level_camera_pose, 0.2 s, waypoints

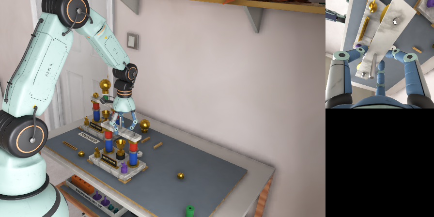R -133 575 1055, -2 100 -2, 62 3 78, 38, tips 0 -38 147, 17 13 144, -16 14 144. Base. Camera 754, 3 41 91, 100 -6 0
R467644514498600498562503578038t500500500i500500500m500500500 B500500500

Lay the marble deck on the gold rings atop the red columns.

R467644514498600498562503578044t500496500i504502500m496502500
